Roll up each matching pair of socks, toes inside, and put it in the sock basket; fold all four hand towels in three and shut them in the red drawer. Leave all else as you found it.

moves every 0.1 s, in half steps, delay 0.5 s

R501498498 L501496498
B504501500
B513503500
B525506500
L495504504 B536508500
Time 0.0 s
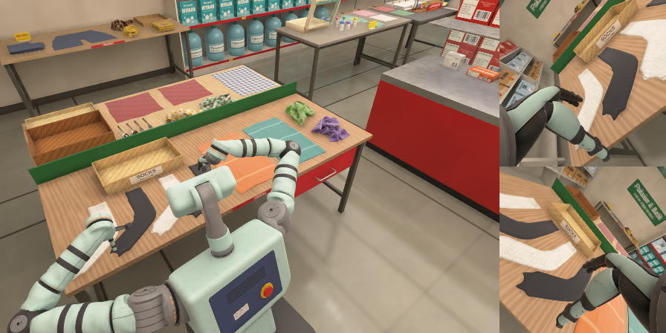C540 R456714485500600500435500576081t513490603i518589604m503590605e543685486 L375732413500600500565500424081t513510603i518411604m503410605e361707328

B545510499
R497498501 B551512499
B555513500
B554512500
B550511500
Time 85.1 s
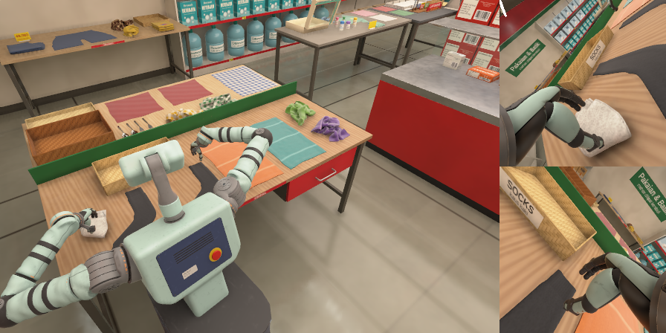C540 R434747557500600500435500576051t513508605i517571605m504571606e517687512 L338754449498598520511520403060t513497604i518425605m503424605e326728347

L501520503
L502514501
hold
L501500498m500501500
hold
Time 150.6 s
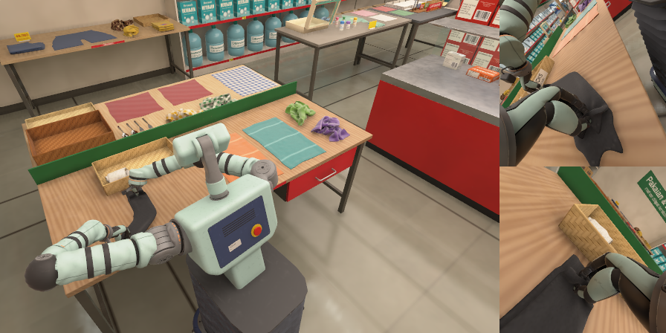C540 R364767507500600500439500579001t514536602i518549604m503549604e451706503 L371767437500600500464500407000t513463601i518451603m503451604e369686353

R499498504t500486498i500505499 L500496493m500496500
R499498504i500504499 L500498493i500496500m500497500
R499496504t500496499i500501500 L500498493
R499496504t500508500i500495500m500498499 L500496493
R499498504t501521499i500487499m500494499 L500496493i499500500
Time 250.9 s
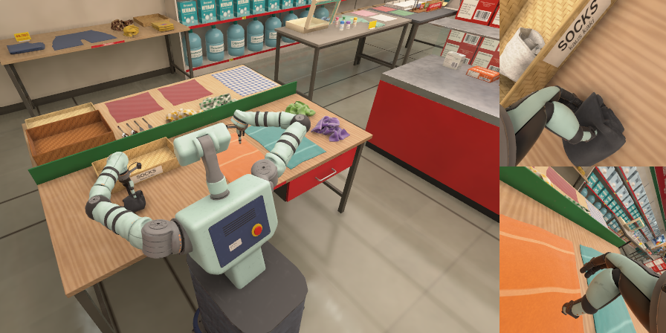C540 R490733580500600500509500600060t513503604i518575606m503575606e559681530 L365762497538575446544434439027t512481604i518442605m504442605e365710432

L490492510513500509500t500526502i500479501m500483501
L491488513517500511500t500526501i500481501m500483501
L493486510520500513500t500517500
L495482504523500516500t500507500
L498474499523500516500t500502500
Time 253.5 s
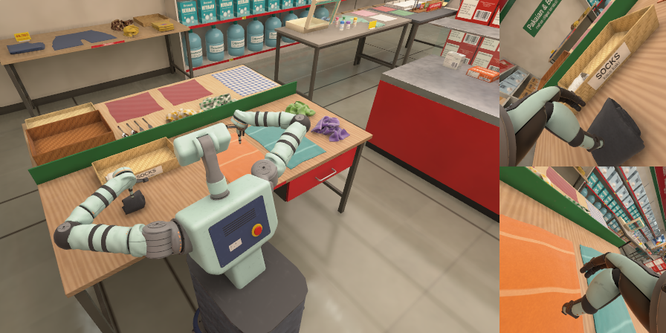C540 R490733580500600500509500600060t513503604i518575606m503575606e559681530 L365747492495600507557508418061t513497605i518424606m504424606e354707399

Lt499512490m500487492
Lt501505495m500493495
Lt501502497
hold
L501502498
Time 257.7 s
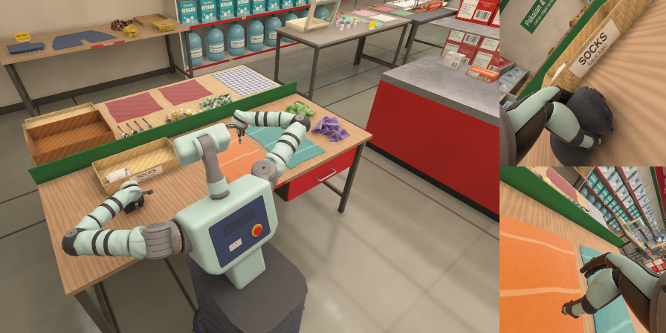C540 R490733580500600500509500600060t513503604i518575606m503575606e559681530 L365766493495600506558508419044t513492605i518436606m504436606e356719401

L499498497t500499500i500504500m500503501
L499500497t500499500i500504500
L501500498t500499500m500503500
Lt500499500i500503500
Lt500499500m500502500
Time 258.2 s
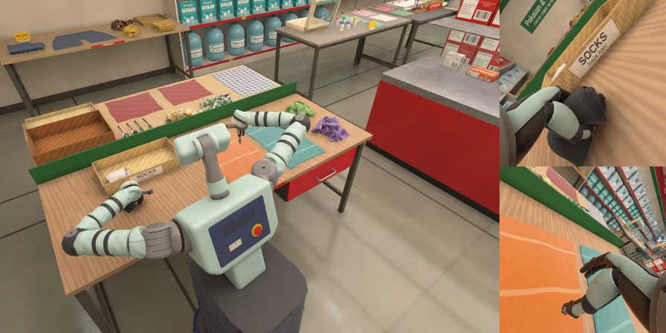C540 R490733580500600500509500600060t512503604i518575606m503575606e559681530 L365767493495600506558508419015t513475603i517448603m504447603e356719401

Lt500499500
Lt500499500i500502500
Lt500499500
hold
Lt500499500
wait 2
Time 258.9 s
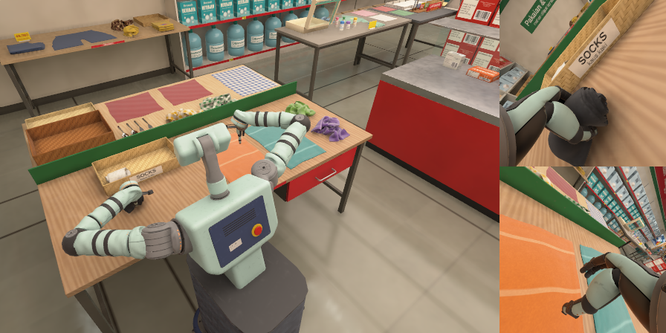C540 R490733580500600500509500600060t513503604i518575606m503575606e559681530 L365767493495600506558508419021t513482604i518448606m504448605e356719401

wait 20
L501486498
L501472498502500501500
L500458500m500501500
L501448503503502502500
L502444508506504502500
L501446513505504503500
L503448521507504504500
L504454529508504506500
L505458542510506507500
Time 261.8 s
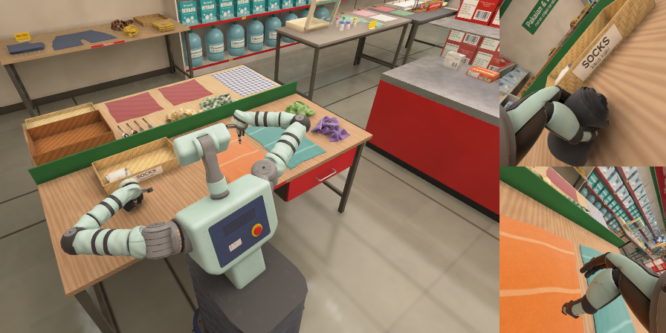C540 R490733580500600500509500600060t513503604i518575606m503575606e559681530 L365762493494600507558509419021t513483604i518449606m504449605e355716401

L507460553511508505500
L508466559511506505500e511498548
L506470562512506508500
L505478561510506507500
L505486561511506505500
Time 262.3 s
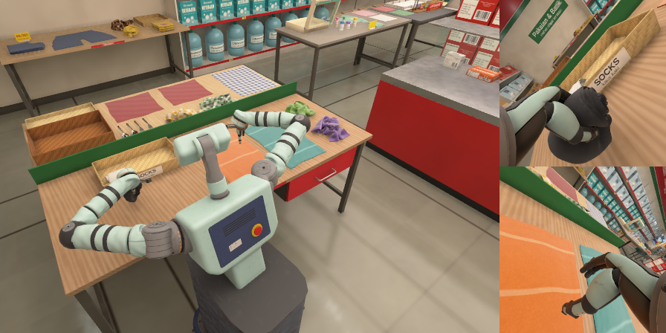C540 R490733580500600500509500600060t513503604i518575606m503575606e559681530 L365748499491599513555516418021t513483604i518449606m504449605e355712404

L503492563
L501498563503504502500
L498500567
L495500572502502501500
L495500572502502501500
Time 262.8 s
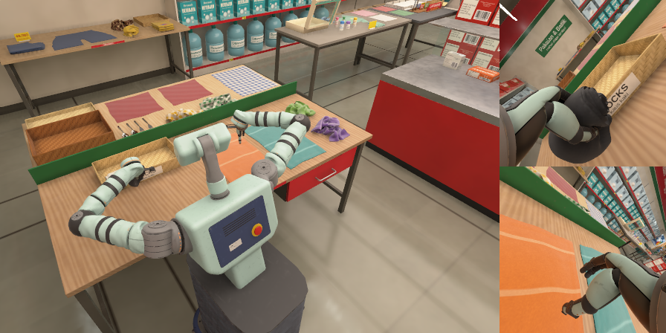C540 R490733580500600500509500600060t513503604i518575606m503575606e559681530 L366740516487597522548526416021t513483604i518449606m504449605e358711416

L494502569502502501500m500501500
L496502563502504501500
L498504557
L497506547504502501500
L500510536502502501500
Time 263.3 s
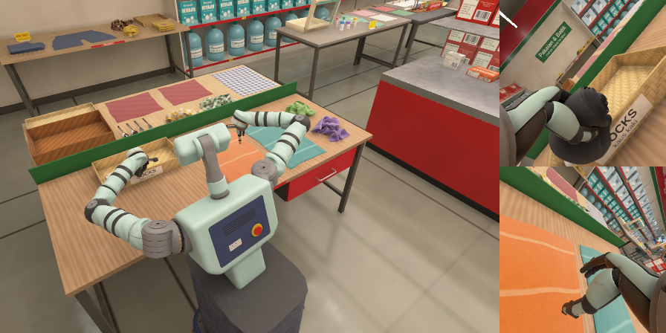C540 R490733580500600500509500600060t513503604i518575606m503575606e559681530 L366740535486596525545529415021t513483604i518449606m504449605e365713432

L503524528498500499500
L504540522493498496500
L504554512491496496500
L503564507492496497500
L502560501494496498500
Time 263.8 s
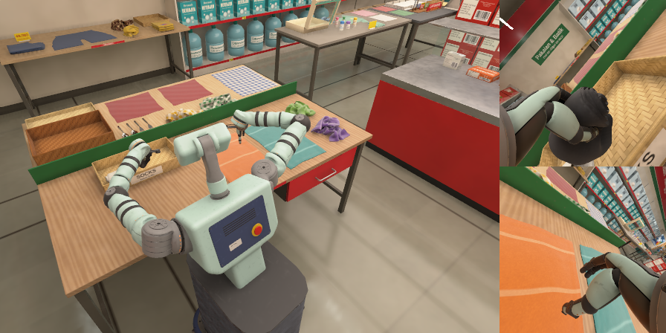C540 R491733580500600500509500600060t513503604i518575606m503575606e559681530 L365742553487596526543529414021t513483604i518449606m504449606e376712447

L502548497495496497500
L502536494497496498500
L502524494498498499500
L502510494498498499500
hold
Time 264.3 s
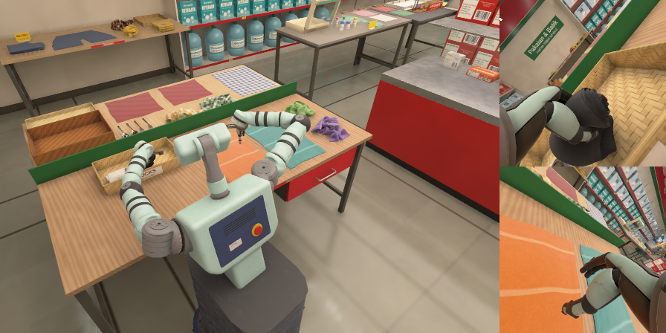C540 R491733580500600500509500600060t513503604i518575606m503575606e559681530 L366755559490598520545522413021t513483604i518449606m504449606e388715456

hold
hold
hold
Li500501500
Lt499507501i500490502m500490502
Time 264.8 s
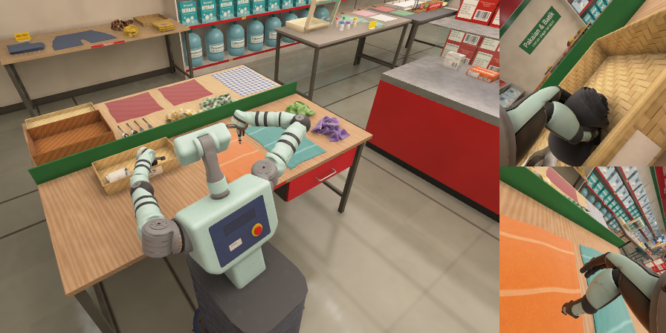C540 R490733580500600500509500600060t513503604i518575606m503575606e559681530 L366765560492598516548518414021t513483604i518449606m504449606e396717460

Lt499522499i500472500m500473501
Lt500531496i500464497m500463498
Lm500466495
Lt500516496i500480495
Lm500490497
Lt500503499
Li500498499
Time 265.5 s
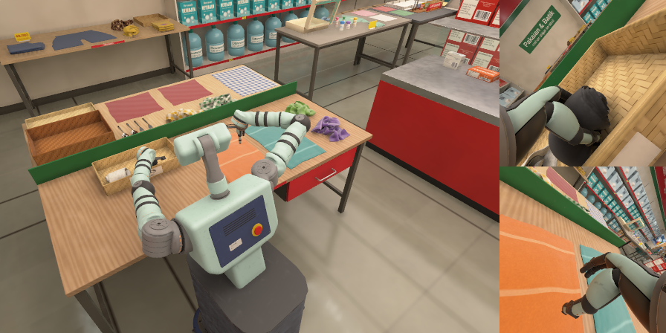C540 R491733580500600500509500600060t513503604i518575606m503575606e559681530 L366765560492598516548518414049t512494605i518432607m503433608e396717460

L503494492
hold
hold
L501494491
hold
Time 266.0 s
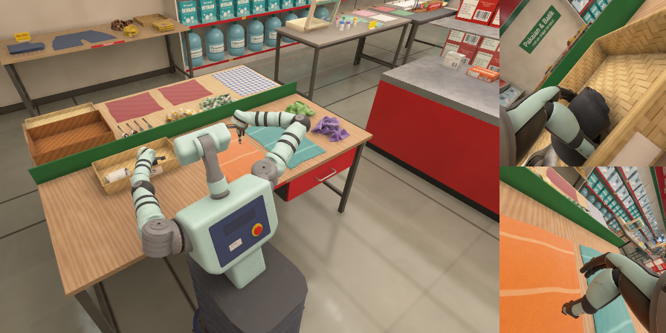C540 R491733580500600500509500600060t513503604i518575606m503575606e559681530 L366765560492598516548518414081t513515601i518406602m503406602e396717460

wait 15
L503480492502500501500
L503464492
L504448491503500502500
L503436488505500503500e467478485
L505428479506502502500e456474475
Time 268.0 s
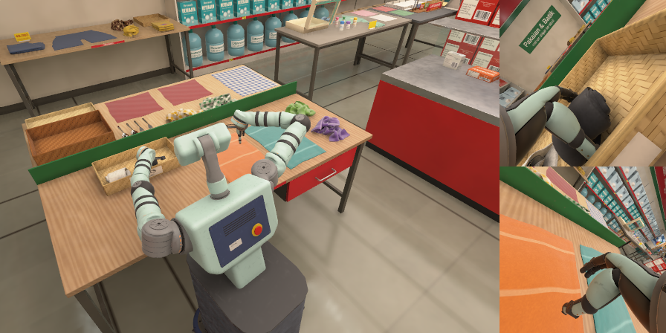C540 R490733580500600500509500600060t513503604i518575606m503575606e559681530 L366764560492598516548518414081t513516600i518406601m503406602e396717460

L509426470504504501500e451478469
L518436459503504502500e451486465
L526450450502504501500e454492461
L532460449498506499500
L539472449493508496500
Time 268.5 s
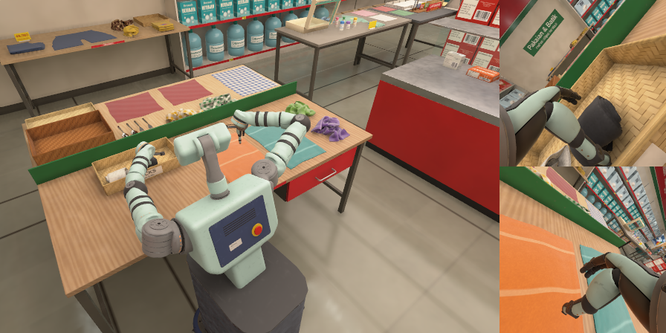C540 R490733580500600500509500600060t513503604i518575606m503575606e559681530 L366754559489598518548521415081t513516600i518406601m503406602e389714457

L544478450492510494500
L548480450493510496500
L552482448492510497500
L559486446491508496500
L564488444492508494500e490486486
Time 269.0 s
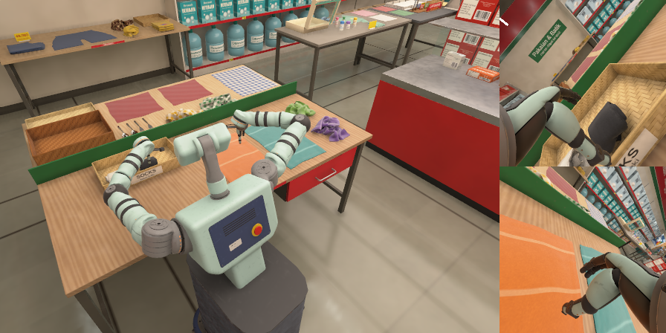C540 R490733580500600500509500600060t513503604i518575606m503575606e559681530 L371739549488597521544524413081t513516600i518406601m503405602e375710446

L569488445491510496500
L569490448492508497500
L566494453493506496500
L554496464493506496500
L540498474495506497500
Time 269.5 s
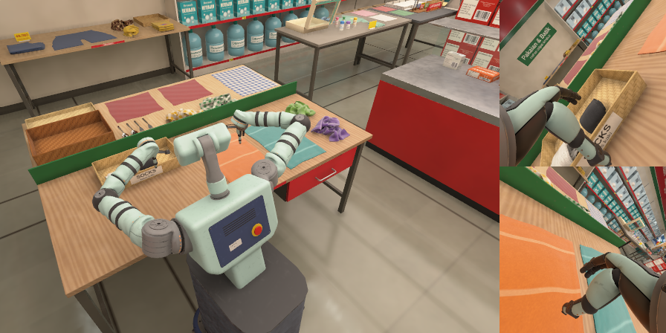C540 R490733580500600500509500600060t513503604i518575606m503575606e559681530 L386735535493598516537518409081t513516600i518406601m503405602e369708439

L523498484
hold
hold
hold
R511486495501506498500
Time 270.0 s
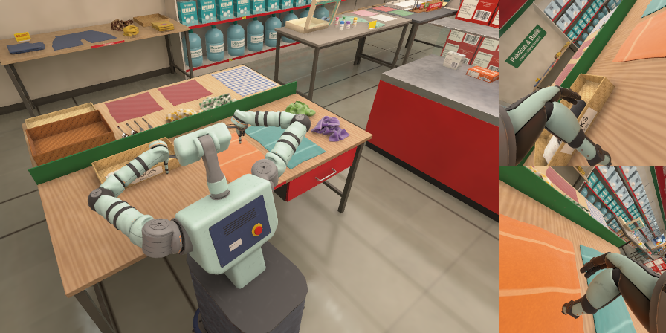C540 R491733580500600500509500600060t513503604i518575606m503575606e559681530 L403733523496599511531512406081t513516600i518406601m503405602e367704436

R522476496503512499500
R533466494503518499500
R544458491504524498500
R552450492505528496500
R556446492505532496500
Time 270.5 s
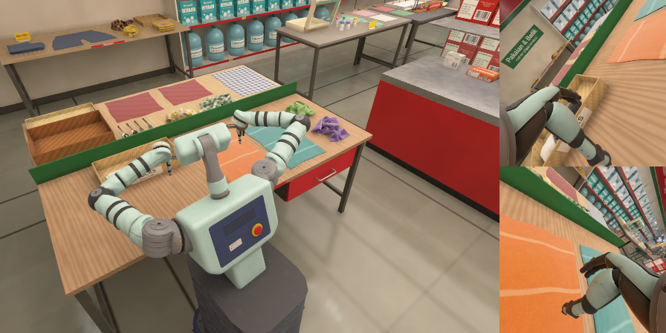C540 R490733580500600500509500600060t513503604i518575606m503575606e559681530 L406733521497599510530510405081t513516600i518406601m503405602e368704437

R557442490505532496500
R559444492506532494500
R559444492506534494500
R556446492505532496500
R542458495504524498500
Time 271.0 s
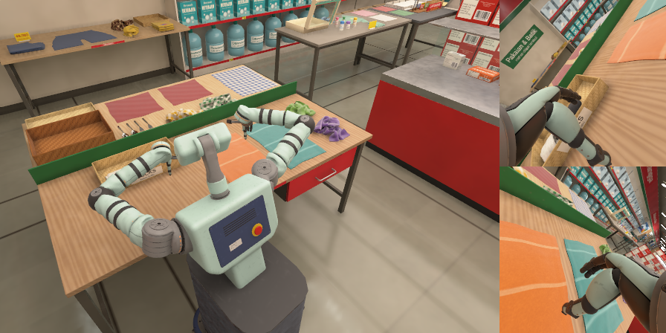C540 R501724579502600503528496596060t513503604i518575606m503575606e564680526 L406733521497599510530510405081t513516600i518406601m503405602e368704437

R527472496502516497500
R518480495501512496500
R518482495502510497500
R518480495502510497500
R516478494501510498500
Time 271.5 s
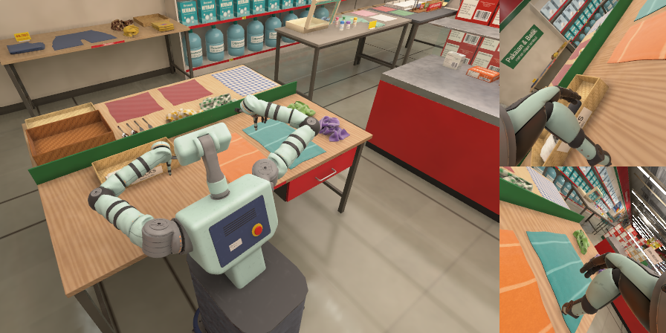C540 R517710578506600507555491583060t513503604i518575606m503575606e568680522 L406733521497599510530510405081t513516600i518406601m503405602e368704437

R523474494501514498500
R538464494504520498500
R540462491505520496500e499468477
R533468491504518498500e495468479
R521478495503512499500e495480489
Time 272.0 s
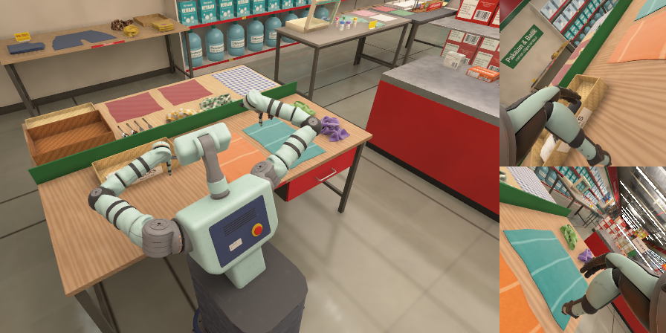C540 R523704578508599508564488576060t513503604i518575606m503575606e569678520 L406733521497599510530510405081t513516600i518406601m503405602e368704437

hold
hold
hold
hold
hold
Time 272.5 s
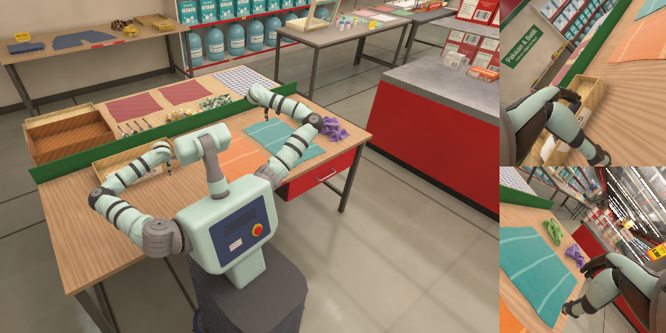C540 R531696577511599509576486564060t513503604i518575606m503575606e569670515 L406733521497599510530510405081t513516600i518406601m503405602e368704437

hold
R504498493
R504498493
hold
hold
R506496494500506500500
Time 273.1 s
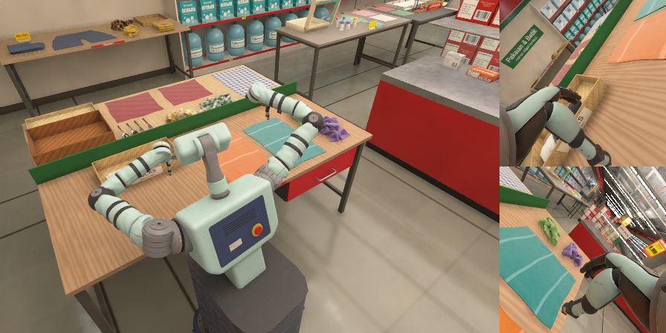C540 R532695577511599509577485562060t513503604i518575606m503575606e569669514 L406733521497599510530510405081t513516600i518406601m503405602e368704437

R513494495500512500500
R522490493502518501500e491484492
R529490493501522503500e489476488
R532488492499526504500e486474488
R533486494499530504500e482474490
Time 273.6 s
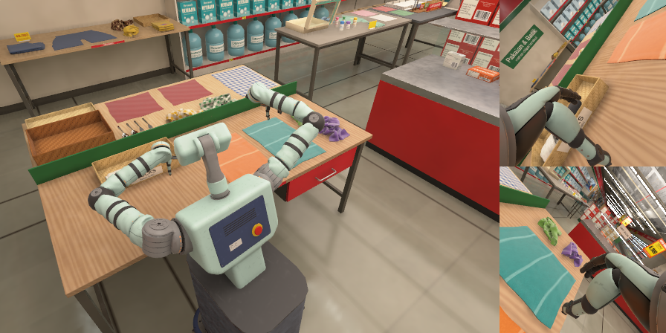C540 R533695577512599509577485562060t513503604i518575606m503575606e569669513 L406733521497599510530510405081t513516600i518406601m503405602e368704437

R536488493499532502500e481476492
R536488493499532502500e480476494
R535486495501532503500e480476494
R536486493501532503500e477478494
R534486492501530503500e478480497
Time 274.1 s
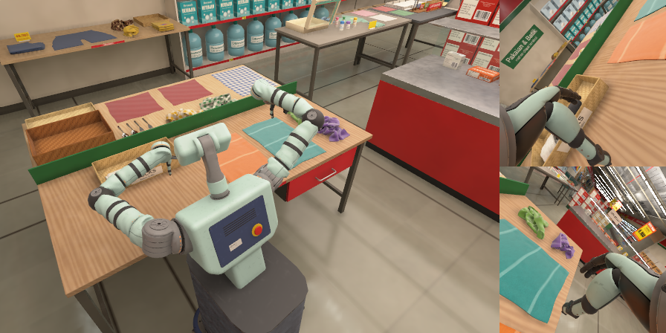C540 R539693576511599507589488544060t513503604i518575606m503575606e567664510 L406733521497599510530510405081t513516600i518406601m503405602e368704437

R533488494501530503500
R535488495501532503500
R535488495499532504500
R532488492499528502500
R529488493499524502500e477490506
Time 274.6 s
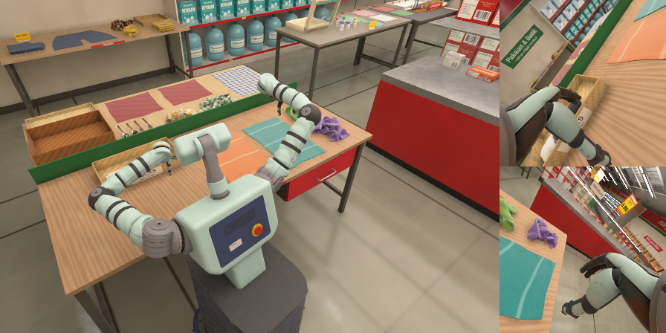C540 R549691575509600503598491515060t513503604i518575606m503575606e563657507 L406733521497599510530510405081t513516600i518406601m503405602e368704437

R522490493499518502500
R513492495500514500500
R508494496
hold
hold
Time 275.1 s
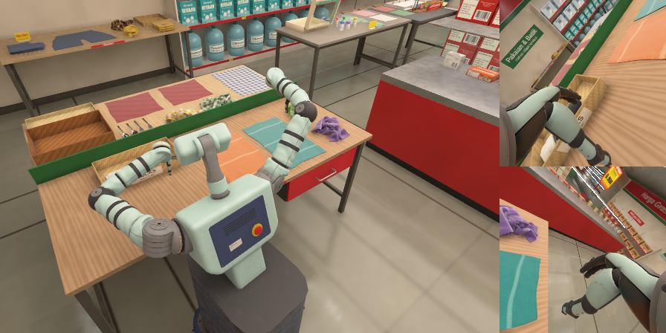C540 R558689574506600500599494487060t513503604i518575606m503575606e558654507 L406733521497599510530510405081t513516600i518406601m503405602e368704437

R501496496
R499496497t500503500i500498500m500497500 Lt500497502i500504502m500502502
R492500502502494501500t500505500i500496500m500495500 L497496493500498500500t500492504i500509504m500508503
R482506505502488501500 L496498492t500488504i500512504m500512503
R469510510500480500500t500502500i500500499m500500499 L493500488500496500500t500487502i500511502m500512501
R460512516500474500500t500507500i500497500m500498499 L488500485500496500500m500511500
R453516516500470500500t500501500i500499500m500499500 L486500481500496500500t500496500i500504500m500505500
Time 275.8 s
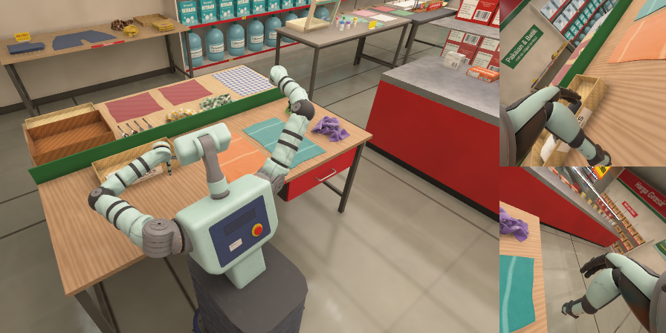C540 R561688574505600499598494479060t513503604i518575606m503575606e556652507 L406733521497599510530510405081t513516600i518406601m503405602e368704437

R448520516500466500500i500498500m500499500 L485500480500494500500t500495500i500505500m500505500
R446522516502464501500 L485502480500494500500t500491501i500506501m500502500
R444520515502464501500t500498500e506524523 L485502480500494500500t500498500i500502500m500502500
R444520511501464503500 L484502477500494500500t500494500i500503500m500502500
R446522509501464503500 L484502477500494500500t500487500i500508500m500506500
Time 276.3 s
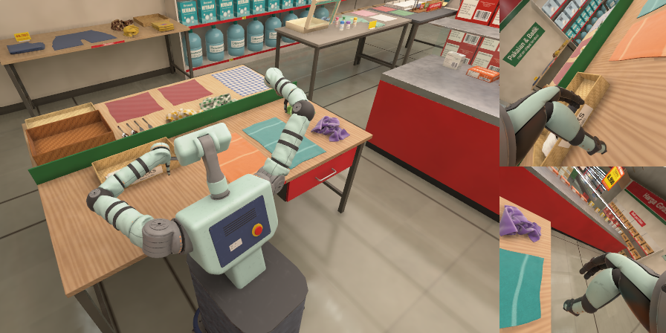C540 R555690578505600500600495493051t513508604i518572605m503572605e556654509 L404734519497599509532510406070t513502604i518420605m503419605e366704435

R445522506500464500500 L483502479500494500500t500501500i500500499m500501500
R443524502500464500500 L481502478500494500500i500498500
R444524501501464503500 L481502478500494500500
R446524497501462503500 L482502476500494500500
R448524494501462503500 L482502476500494500500
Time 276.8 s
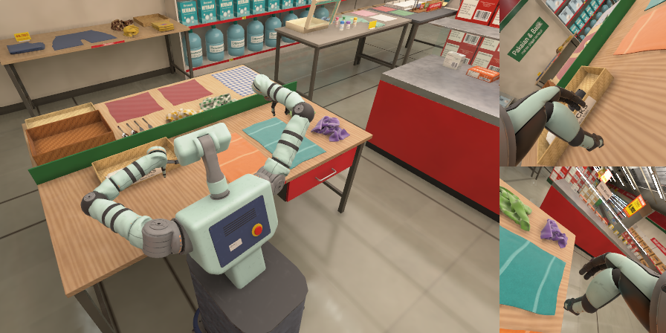C540 R539697583506600501596494526050t513508604i518570605m503570605e557659514 L400735514496599509538510408059t513496605i518425606m504423605e364704430

R448524491499464502500 L480502477500494500500
R447524489500464500500e498516513 L480502477500494500500
R449524487502464501500 L481504475500494500500
R452526485501464503500 L481504475499494502500
R453526480501464503500 L481502475497494501500
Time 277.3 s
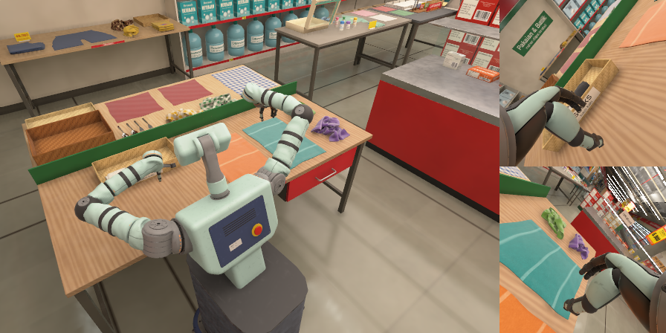C540 R524705584505600503582494557050t513508604i518570605m503570605e557663517 L395737508496599509543510410059t513496605i518425606m504425605e361704424

R452528477501464503500 L479504474498494499500
R449526475502464501500 L479504474500494500500
R447526474500464500500 L479504474500494500500
R446528473500464500500 L477504473500494500500
R444528472502464501500 L477504473500494500500
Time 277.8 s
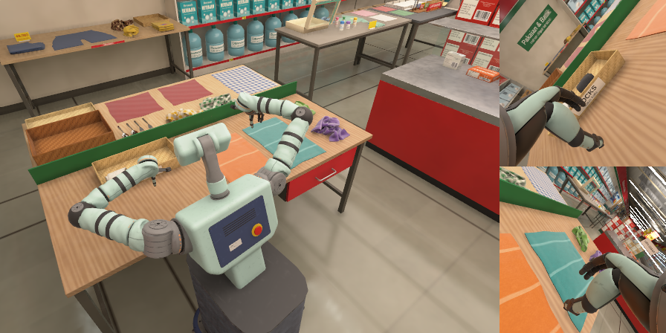C540 R509712582504600505558494581050t513508604i518570605m503570605e558667520 L390738502495599509548511413059t513497605i518425606m504425605e358704418

R444530469501464503500 L477504473500494500500
R443530466501464503500 L477504473500494500500
R443530464502462501500e474498509 L476504472500494500500
R441530462502462501500e471498511 L474504470500494500500
R439532461499464502500e463494511 L474506470500494500500
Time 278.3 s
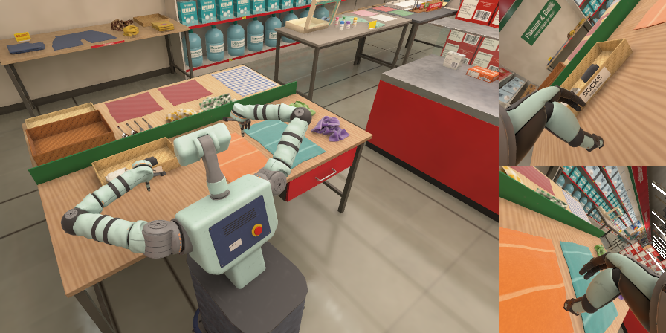C540 R495721576502600507527493596050t513508604i518570605m503570605e557667522 L384740496495599508553510416059t513497605i518425606m504425605e356704410

R439532458499464502500 L476504472500494500500
R438534456502464501500 L474506470500494500500
R437534455502464501500 L474506470500494500500
R438532453501464503500 L475506469500494500500
R444530455501466503500 L476504472500494500500
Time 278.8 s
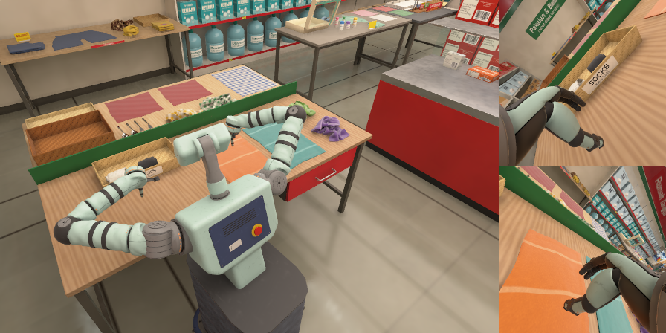C540 R478730568500600509493491599050t513508604i518570605m503570605e551666523 L377742488494599508558510419059t513497605i518425606m504425605e354704401

R450528459500470500500e460514516 L479504474500494500500
R462522467500476500500e473522518 L485502480
R474514475501484503500e479516513 L490500486499498502500
R487506487501490503500 L496498492
hold
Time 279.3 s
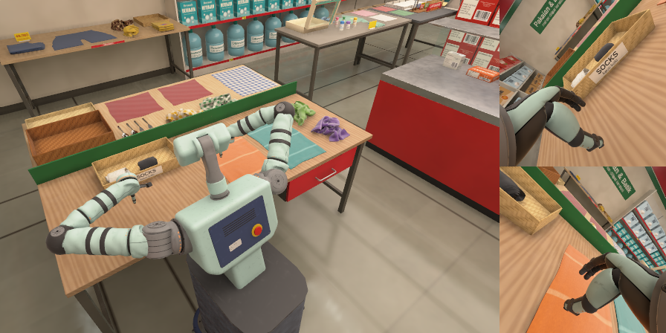C540 R461740556497600509460491591050t513508604i518570605m503570605e538663525 L370744480494599508562510422059t513497605i518425606m504425605e354703390

R501498498 L501498498
hold
hold
hold
R502496501
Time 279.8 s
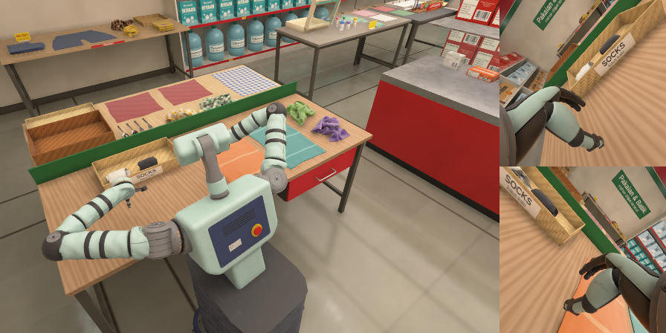C540 R451745548495599509443490582050t513508604i518570605m503570605e532666528 L366746476493599508564510424059t513497605i518425606m504425605e355702385

hold
R502496501
hold
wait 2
B499499500
B495495499
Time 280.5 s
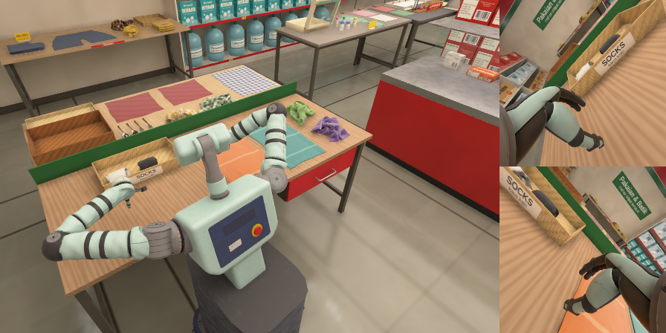C540 R451746548494599509443490581050t513508604i518570605m503570605e532666528 L365746476493599508564510424059t513497605i518425606m504425605e355702385

B490490499
L507492500500500500500 B484485498
L507492500 B479480498
B474476497
B469471496
B465467496
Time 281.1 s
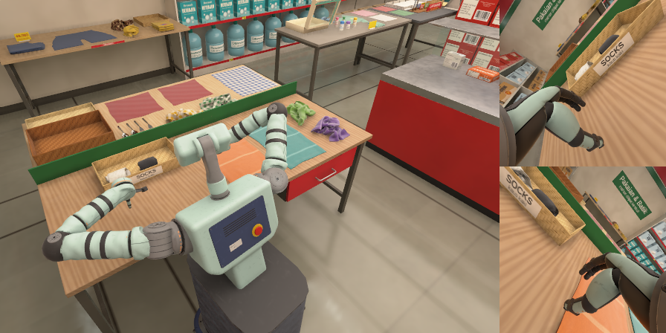C540 R452746548495599509443490582050t513508604i518570605m503570605e533666528 L367746476494599508564510424059t513497605i518425606m504425605e356702385

B461463496
B457460495
B455458495
B453455495
B451453494
